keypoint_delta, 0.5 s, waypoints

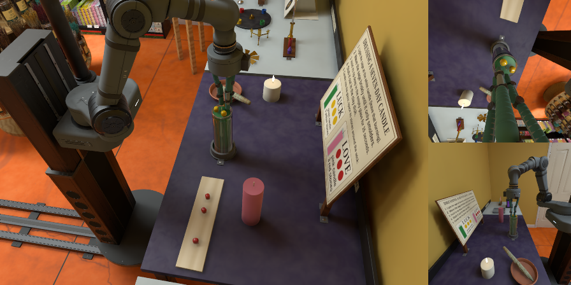R 8 684 762, 0 100 0, -73 0 -68, 16. Base. Camera 914, -4 76 65, 100 5 0

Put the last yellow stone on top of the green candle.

R500509500511500511490501490 B500500500
